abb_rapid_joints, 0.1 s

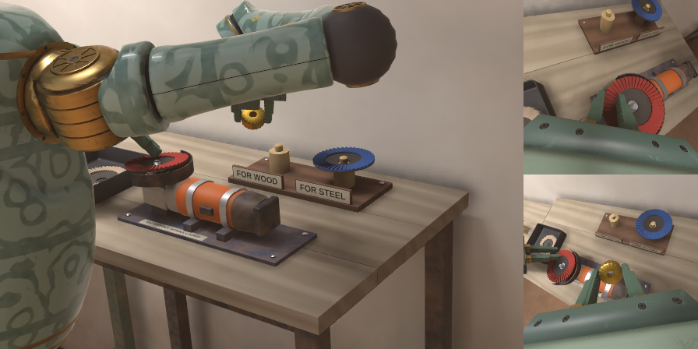R joints 116 61 -108 130 -125 59 -148, 478 -165 212, 48 39 -79, 53 -84 -9, 39. L joints 69 44 -75 123 -150 74 21, 477 73 114, 42 -46 -78, -63 -77 11, 22. Torso joints 308. Base. Camera -576 -980 645, 74 56 -38, 58 -81 -7
T_ROB_R: MoveAbsJ [115.6,60.7,-107.9,130.5,-124.6,59.0,-148.0], vmax, fine, tool0;
T_ROB_R: g_MoveTo 38.7;
T_ROB_L: MoveAbsJ [69.3,44.0,-74.6,123.1,-149.8,74.0,20.6], vmax, fine, tool0;
T_ROB_L: g_MoveTo 22.0;
Set_torso [307.9];
Set_base [0.0,0.0,0.0];

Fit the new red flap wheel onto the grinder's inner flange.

T_ROB_R: MoveAbsJ [115.6,60.8,-107.9,130.5,-124.5,59.0,-148.0], vmax, fine, tool0;
T_ROB_R: g_MoveTo 28.6;
T_ROB_L: MoveAbsJ [69.4,43.7,-74.7,123.1,-149.8,74.4,20.7], vmax, fine, tool0;
T_ROB_L: g_MoveTo 0.0;
Set_base [-0.2,0.1,0.0];
